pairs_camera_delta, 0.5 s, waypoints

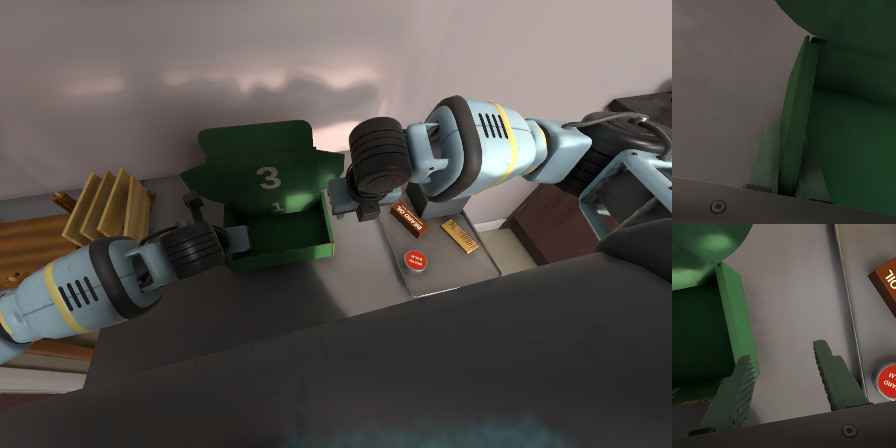R 37 -26 510, -8 27 96, 97 -19 13, 50. L -241 30 583, -13 -5 99, 98 -15 12, 9. Base. Head -14 56. Camera 1355, 0 -57 -83

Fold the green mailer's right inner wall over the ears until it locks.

R: position x=+38 y=-29 z=+4 rotation rx=-4.0 ry=+0.3 rz=-1.4 | L: position x=+18 y=-21 z=+11 rotation rx=+0.0 ry=-0.6 rz=-1.1 grip=-9
